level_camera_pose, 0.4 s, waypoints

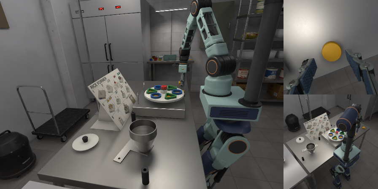R 321 429 1195, 0 100 0, 36 1 93, 67. Base. Camera 502, -2 38 92, 100 6 0
R580607549500600500536501593067 B500500500

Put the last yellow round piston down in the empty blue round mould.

R580617550500600500536500593067
